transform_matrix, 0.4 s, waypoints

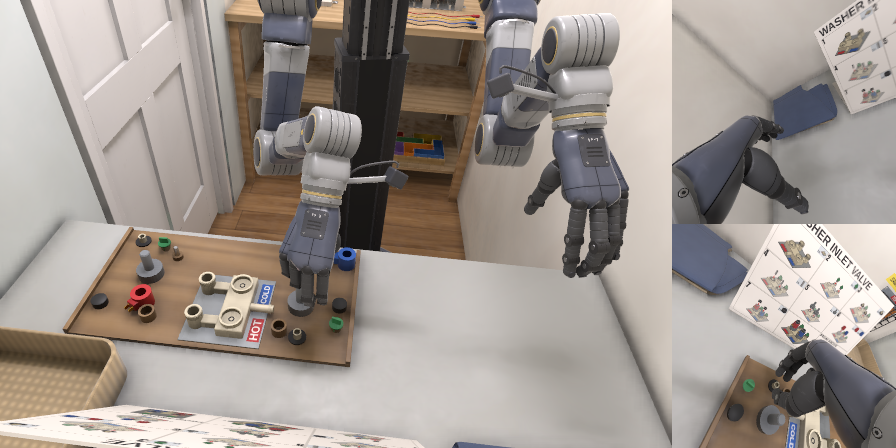R 509 -212 108, 0 1 -100, 92 -39 0, 17, tips 15 31 124, 23 63 125, 6 63 125, -10 40 66, -22 39 60. L 583 81 256, 1 -1 -100, -100 2 -1, 96, tips 15 12 123, 21 -106 124, 4 -106 125, -13 -107 122, -28 -104 102. Base. Camera 965 -286 657, -73 15 -67, 17 99 4
right matrix: 0.388 0.921 -0.003 0.509 0.921 -0.388 0.005 -0.212 0.003 -0.005 -1.000 0.108; gripper: 0.017; thumb: 0.015 0.031 0.124; index: 0.023 0.063 0.125; middle: 0.006 0.063 0.125; ring: -0.010 0.040 0.066; little: -0.022 0.039 0.060
left matrix: -0.023 -1.000 0.015 0.583 -1.000 0.022 -0.015 0.081 0.014 -0.015 -1.000 0.256; gripper: 0.096; thumb: 0.015 0.012 0.123; index: 0.021 -0.106 0.124; middle: 0.004 -0.106 0.125; ring: -0.013 -0.107 0.122; little: -0.028 -0.104 0.102
base: 0.000 0.000 0.000

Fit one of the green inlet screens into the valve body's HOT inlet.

right matrix: 0.456 0.890 -0.003 0.519 0.890 -0.456 0.005 -0.181 0.003 -0.005 -1.000 0.068; gripper: 0.019; thumb: 0.015 0.029 0.124; index: 0.024 0.063 0.125; middle: 0.006 0.064 0.125; little: -0.021 0.039 0.060
left matrix: -0.023 -1.000 0.015 0.583 -1.000 0.023 -0.015 0.081 0.014 -0.015 -1.000 0.256
